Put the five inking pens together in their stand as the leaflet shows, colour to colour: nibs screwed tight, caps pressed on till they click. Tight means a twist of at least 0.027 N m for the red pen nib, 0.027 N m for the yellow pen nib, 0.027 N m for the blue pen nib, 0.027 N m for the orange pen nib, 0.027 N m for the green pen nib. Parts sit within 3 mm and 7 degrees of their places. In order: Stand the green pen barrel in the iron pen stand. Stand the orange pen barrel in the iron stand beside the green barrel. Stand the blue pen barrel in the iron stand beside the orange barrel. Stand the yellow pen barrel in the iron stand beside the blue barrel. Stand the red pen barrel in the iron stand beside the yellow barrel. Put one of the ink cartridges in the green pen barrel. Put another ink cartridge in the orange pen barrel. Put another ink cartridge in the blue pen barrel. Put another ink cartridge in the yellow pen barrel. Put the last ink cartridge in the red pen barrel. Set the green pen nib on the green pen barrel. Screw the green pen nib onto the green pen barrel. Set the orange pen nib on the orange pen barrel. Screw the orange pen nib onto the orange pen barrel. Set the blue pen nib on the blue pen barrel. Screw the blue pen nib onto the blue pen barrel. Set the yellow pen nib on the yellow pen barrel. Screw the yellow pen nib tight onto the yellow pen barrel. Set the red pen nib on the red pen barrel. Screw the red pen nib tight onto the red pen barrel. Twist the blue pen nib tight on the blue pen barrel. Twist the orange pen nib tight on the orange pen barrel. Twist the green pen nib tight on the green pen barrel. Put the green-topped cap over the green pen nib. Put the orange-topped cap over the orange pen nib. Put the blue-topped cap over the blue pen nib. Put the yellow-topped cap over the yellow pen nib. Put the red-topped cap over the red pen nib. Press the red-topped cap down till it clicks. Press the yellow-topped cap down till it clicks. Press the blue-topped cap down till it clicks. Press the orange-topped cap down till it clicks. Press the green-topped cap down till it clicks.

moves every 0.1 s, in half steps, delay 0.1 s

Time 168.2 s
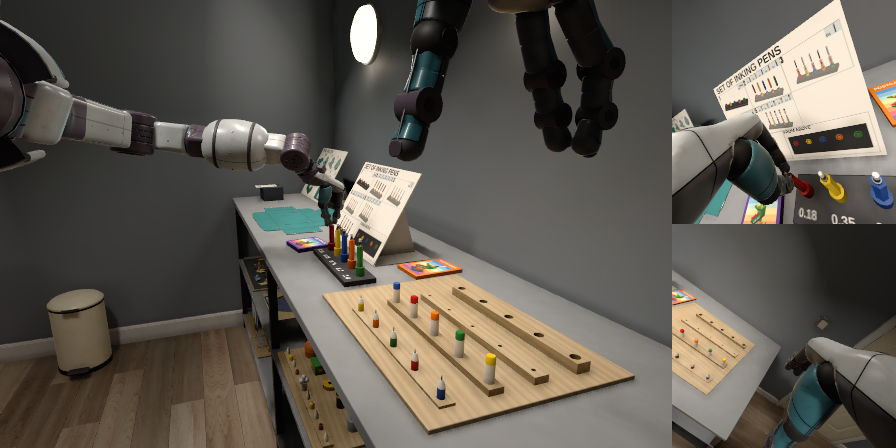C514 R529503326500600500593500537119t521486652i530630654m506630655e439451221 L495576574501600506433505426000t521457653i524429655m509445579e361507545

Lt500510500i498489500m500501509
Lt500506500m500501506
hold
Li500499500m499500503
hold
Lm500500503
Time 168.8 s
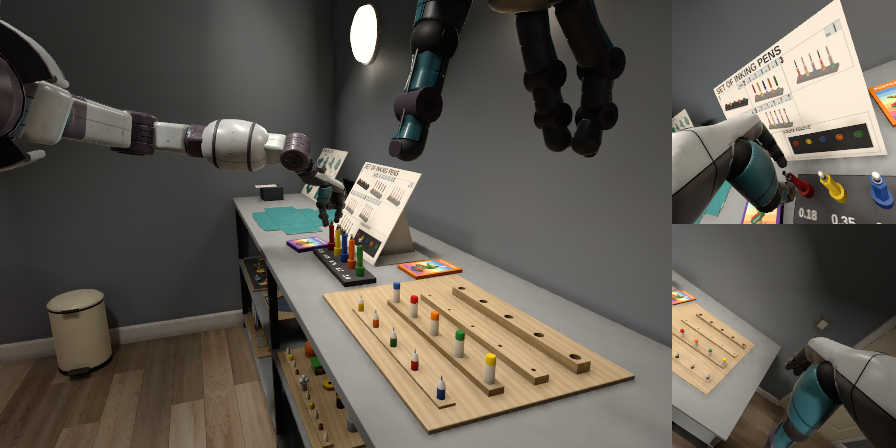C514 R529503326500600500593500537119t521486652i530630654m506630655e439451221 L495576574501600506433505426013t521466653i523418655m509447588e361507545

Lm500500503
hold
Lm500499502
Lm500499502
hold
L500498500
L500484500
L500468498
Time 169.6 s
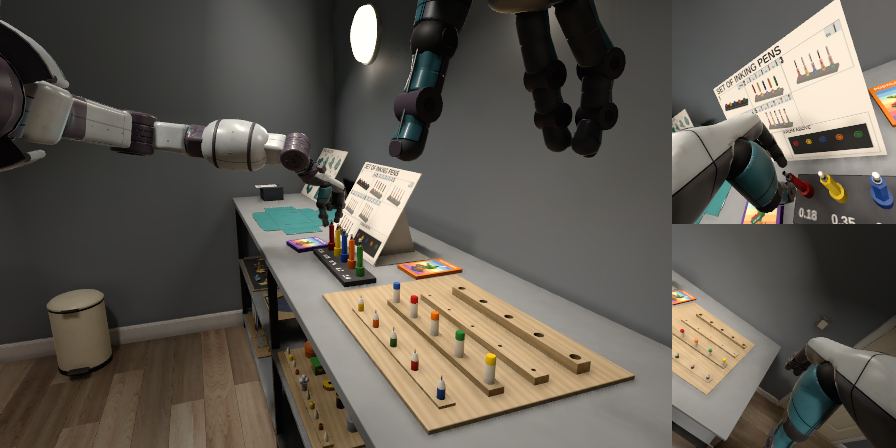C514 R529503327500600500593500537119t521486652i530630654m506630655e439451221 L495576574501600506433505426014t521466653i523418655m509446593e361507545

L501456490
L506456473
L512468441500502500500e506488501
L518480410500504500500
L523490390500506500500
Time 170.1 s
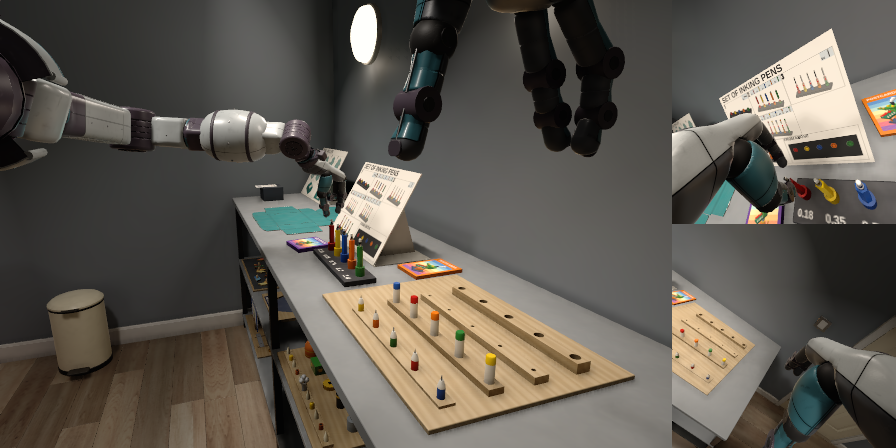C514 R528503327500600500593500537119t521486652i530630654m506630655e439451221 L497566563501600506432505427014t521466653i523418655m509446593e362504545

L524496384498506500500
L524498384498506500500
L522500384498506502500e539508497
L524502384498506502500e545508496
L524502384498506500500e545512494
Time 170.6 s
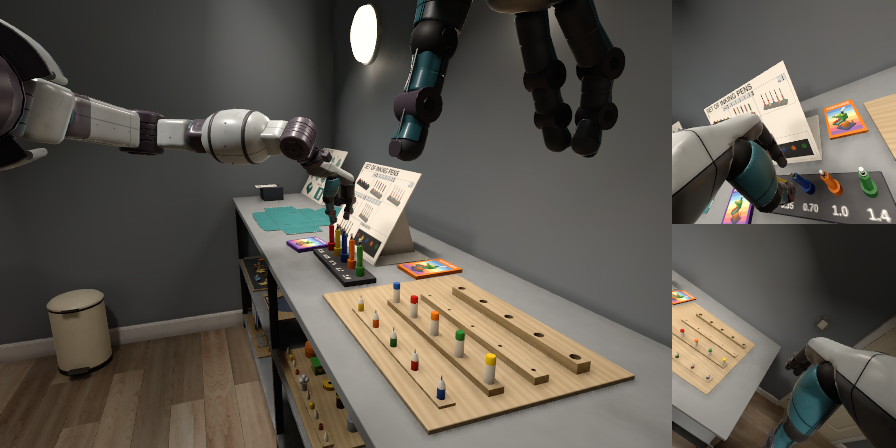C514 R528503327500600500593500537119t521486652i530630654m506630655e439451221 L503566534502600505429505430014t521466653i523418655m509446593e370507544

L524502384498506500500e552518491
L522504384500508500500e556518487
L524504384500508502500e562520486
L524504384498506502500e567520483
L524508384498506502500e569522481
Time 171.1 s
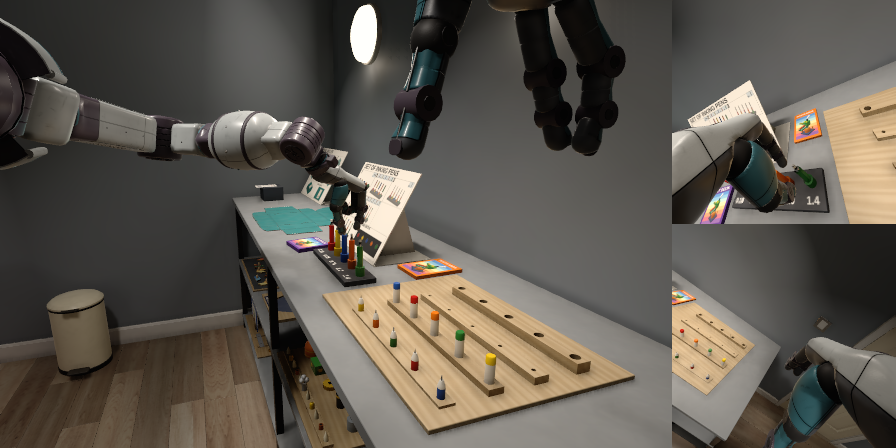C514 R528503326500600500593500537119t521486652i530630654m506630655e439451221 L508567505502600504425504434014t521466653i523418655m509446593e385512541

L524506384498506500500e570522477
L524508382500508500500e576524472
L522508384500506500500e577524468
L522508384498506500500e580524464
L524508384498506500500e580524460
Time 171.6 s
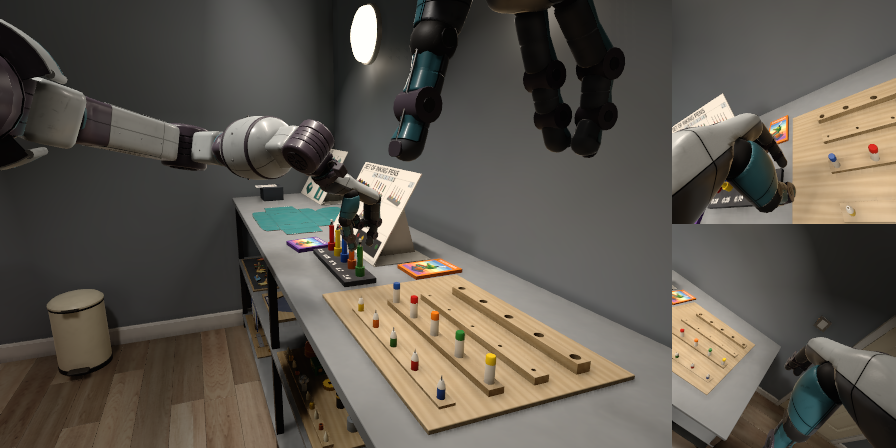C514 R529503326500600500593500537119t521486652i530630654m506630655e439451221 L514568476503600504421504438014t521466653i523418655m509446593e403518534

L524512384498508500500e581526454
L524512384500508500500e581524450
L522516386500506500500e580526446
L522518386500506500500e581526440
L524522386e577528436
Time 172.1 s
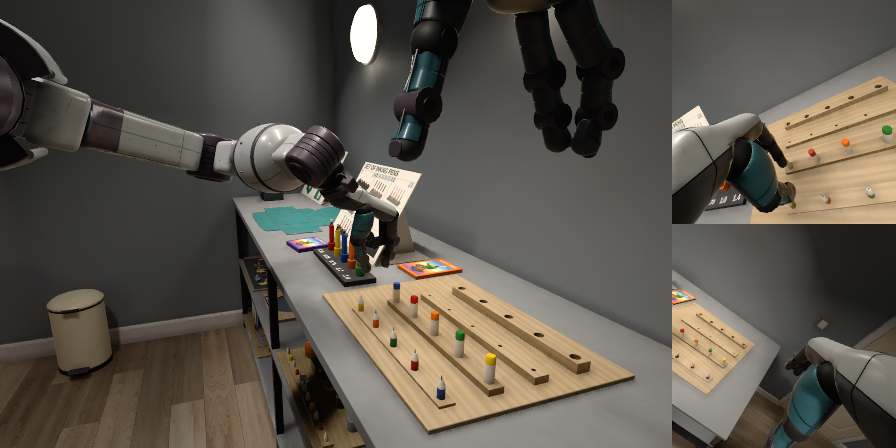C514 R529503326500600500593500537119t521486652i530630654m506630655e439451221 L520572447503600503418504443014t521466653i523418655m509446593e424524521

L523528390498504500500e571530435
L518536410498504500500e554530443
L513542431e536528454
L507536461
L503530480
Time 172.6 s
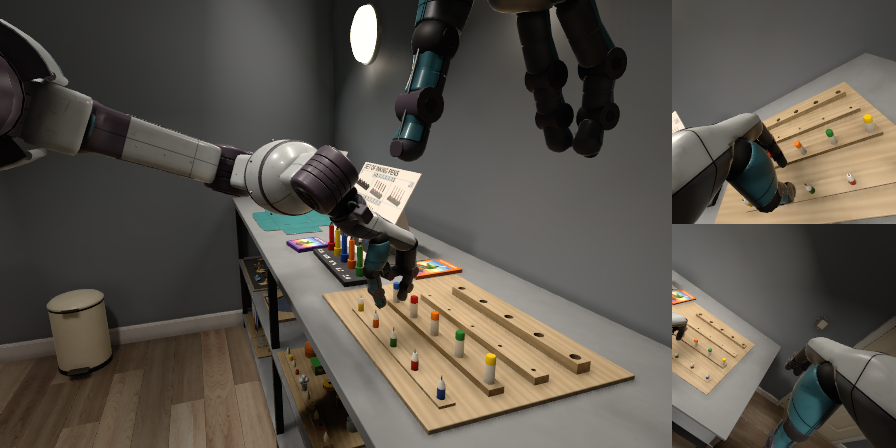C514 R529503326500600500593500537119t521486652i530630654m506630655e439451221 L524580426503600502417504445014t521466653i523418655m509446593e437531508

L501520494500502500500
L500510498
L500504500
hold
hold
hold
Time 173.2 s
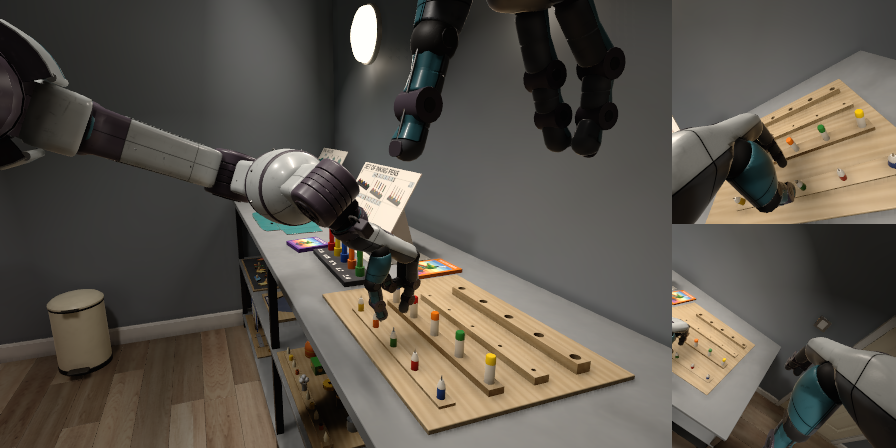C514 R529503327500600500593500537119t521486652i530630654m506630655e439451221 L524583425503600502416504446014t521466653i523418655m509446593e436533507

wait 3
L502516500
L504532501498498500500
L502552500
L502556500e493522495
L500552498e495518495
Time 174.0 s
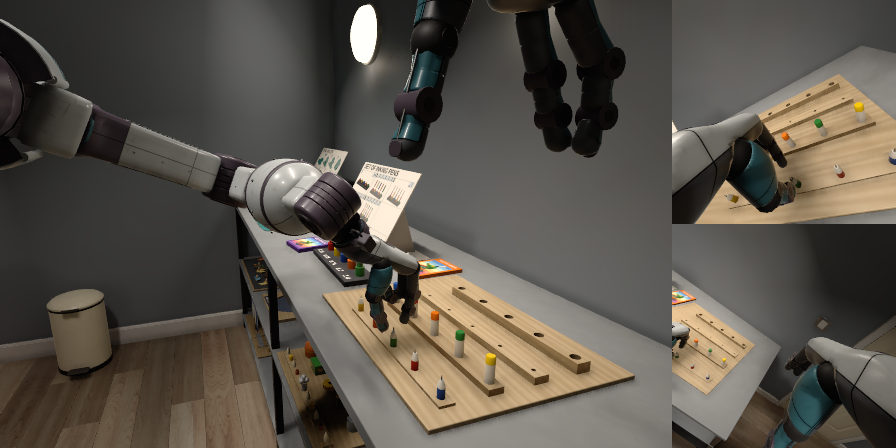C514 R529503327500600500593500537119t521486652i530630654m506630655e439451221 L524592425503600501417503445014t521466653i523418655m509446593e435537506

L500540500e497514495
L500522498
L500508500
hold
hold
hold
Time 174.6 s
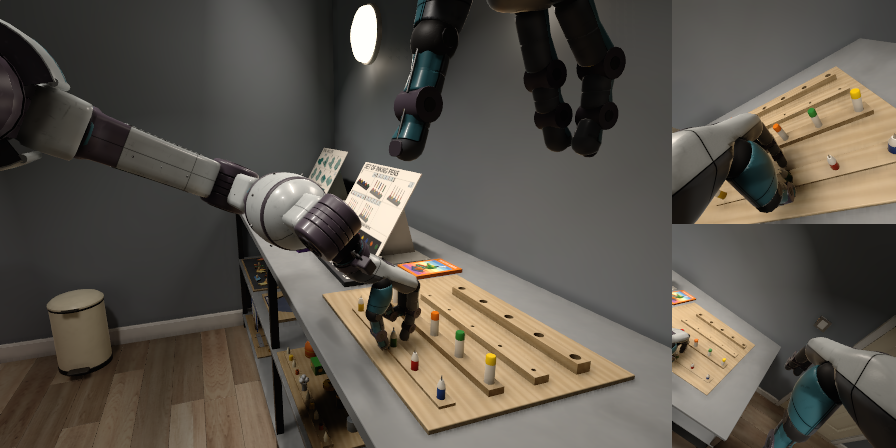C514 R529503326500600500593500537119t521486652i530630654m506630655e439451221 L524597425503600502417503445014t521466653i523418655m509446593e434539505

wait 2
Lt500497500i500505500
Lt500495500i501506500
Li501506500
Lt500496500i501506500
Lt500496500i500506500
Lt500496500i501506500
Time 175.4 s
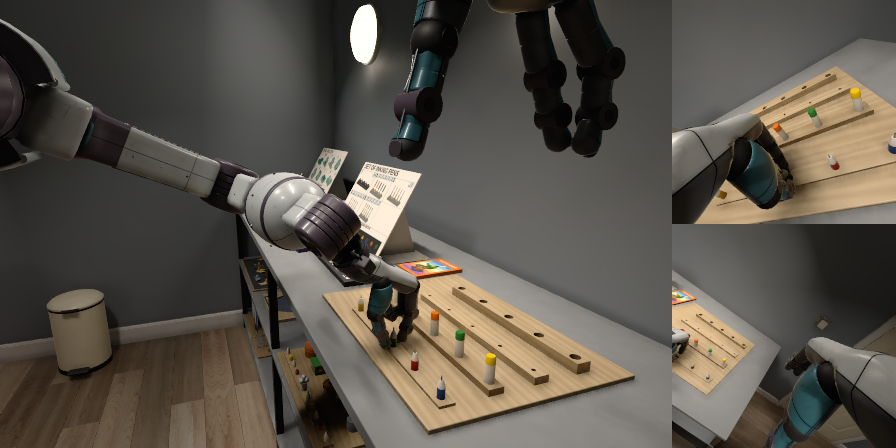C514 R529503326500600500593500537119t521486652i530630654m506630655e439451221 L524597425503600502417503445004t521461653i524426655m509446593e434539506

Lt500496500i501506500
Lt500501500
Lt500497499i500505498m500500499
Lt501492498i501508497m500500496
Lt501488496i501509496
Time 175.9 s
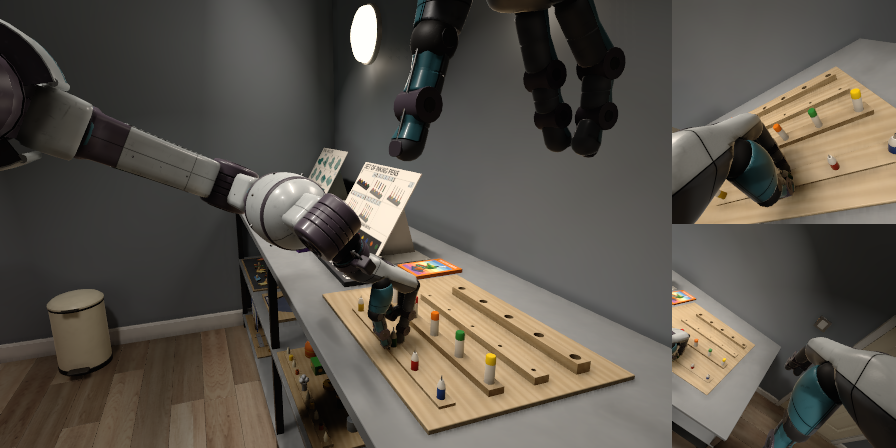C514 R529503326500600500593500537119t521486652i530630654m506630655e439451221 L524597425503600502417503445001t521460653i524431655m509446592e434539506

Lt502489497m500500496
L500492500t502488497i502510497m500500496
L500476502m500500496
L498454514m500500496
L495434536e490462531
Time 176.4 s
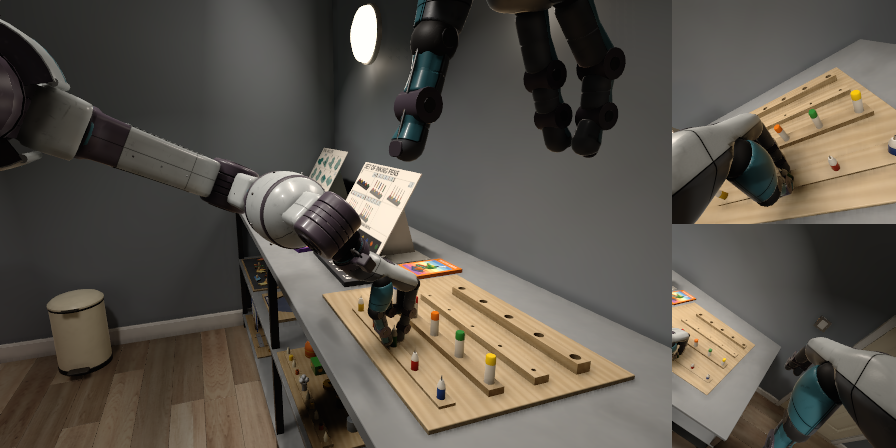C514 R529503326500600500593500537119t521486652i530630654m506630655e439451221 L524594425503600502417503445000t521457653i525431655m509446585e434537507

L492428561t502490497m500500496e473452549
L490432585e456452559
L489446599i501511496m500500497e443458563
L488454605m500499498e435460564
L487460607e431462561
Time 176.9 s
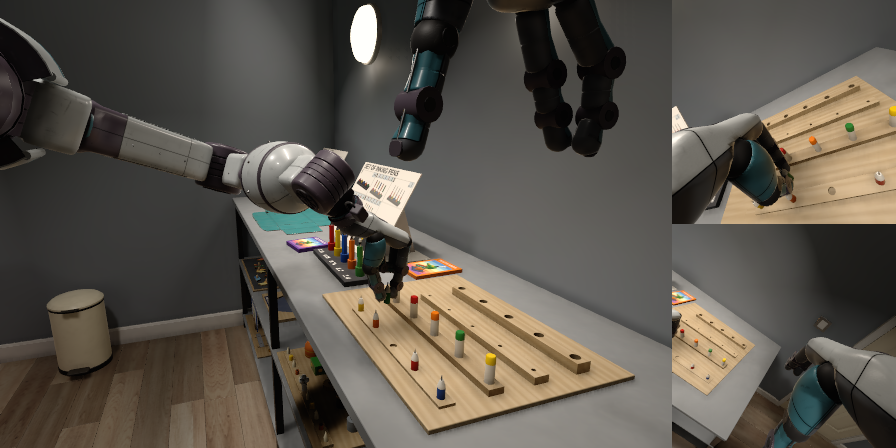C514 R528503327500600500593500537119t521486652i530630654m506630655e439451221 L522578444503600502417503445000t521457653i525431655m509446580e423526521

L487462607e428462557
L487466609e426464553
L487468609e427466549
L487472611e428468543
L487472611e426470538
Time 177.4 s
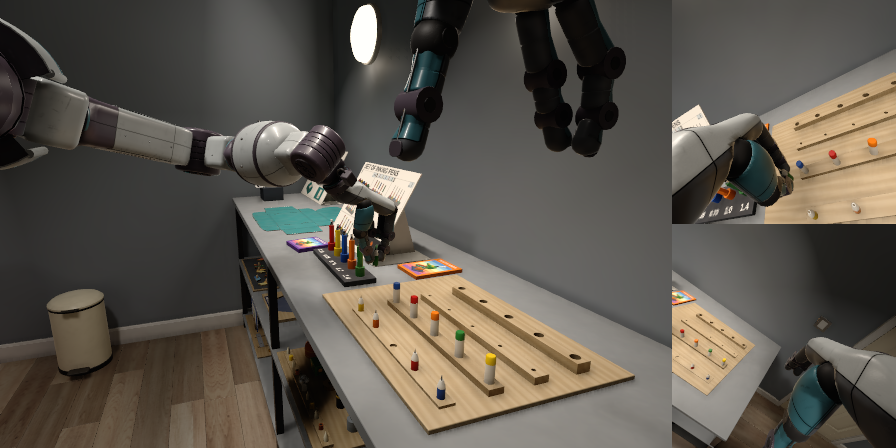C514 R528503326500600500593500537119t521486652i530630654m506630655e439451221 L519570471503600501416503445000t521458653i524431655m509445580e405517533

L487472611e427470534
L487476611e429472531
L487480611t504490497m500499499e432474527
L487482611e437476522
L489494599e445484517
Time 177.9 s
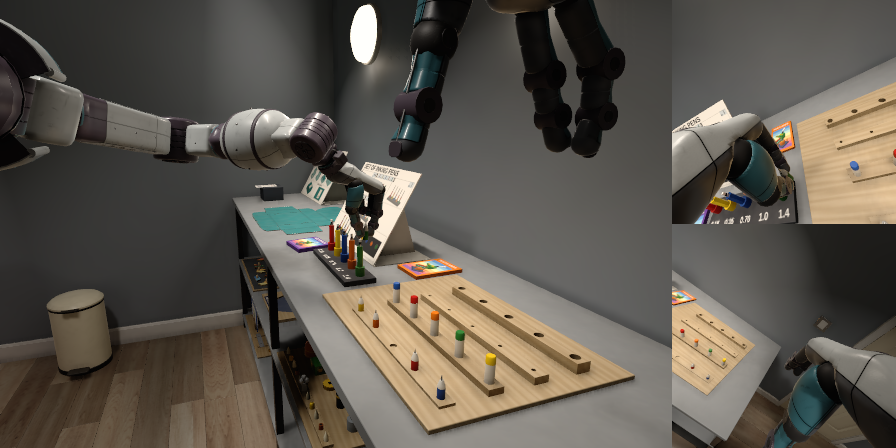C514 R529503326500600500593500537119t521486652i530630654m506630655e439451221 L516564499503600501416503445000t522458653i524431655m509444579e388510540

L489506583e456490512
L492518555
L496522530
L501520510500502500500
L499514504
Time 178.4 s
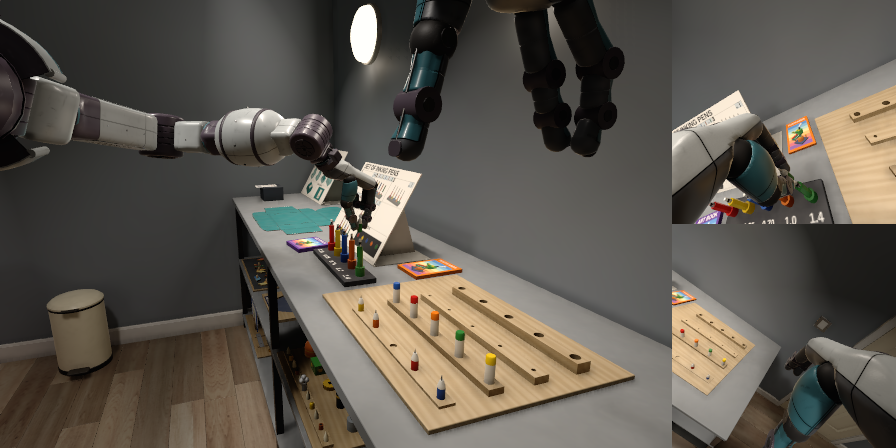C514 R528503327500600500593500537119t521486652i530630654m506630655e439451221 L514566515503600501416503445000t522458653i524431655m509444579e381510542

L500506500
hold
hold
hold
hold
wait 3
